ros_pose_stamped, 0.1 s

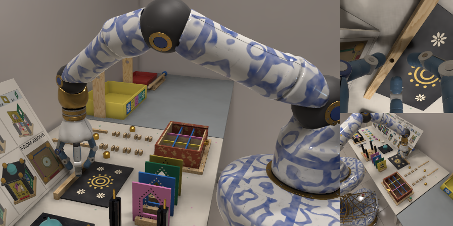R 610 135 819, 0 0 -100, -95 -30 0, 34, tips 0 -25 146, 21 13 147, -21 12 146. Base. Camera 38 641 1273, 46 -81 -36, -86 -51 4
pose: {position: {x: 0.6097, y: 0.1349, z: 0.8188}, orientation: {x: -0.808, y: 0.590, z: 0.000, w: 0.003}}
gripper: {position: 0.0337}
thumb: {thumb_x: 0.0000, thumb_y: -0.0249, thumb_z: 0.1463}
index: {index_x: 0.0214, index_y: 0.0125, index_z: 0.1466}
middle: {middle_x: -0.0214, middle_y: 0.0124, middle_z: 0.1465}
base: {forward: 0.0000, left: 0.0000, turn_left: 0.000}

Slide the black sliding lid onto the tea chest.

pose: {position: {x: 0.6098, y: 0.1351, z: 0.8015}, orientation: {x: -0.808, y: 0.590, z: -0.001, w: 0.004}}
gripper: {position: 0.0338}
thumb: {thumb_x: 0.0000, thumb_y: -0.0250, thumb_z: 0.1463}
index: {index_x: 0.0218, index_y: 0.0126, index_z: 0.1466}
middle: {middle_x: -0.0214, middle_y: 0.0124, middle_z: 0.1464}
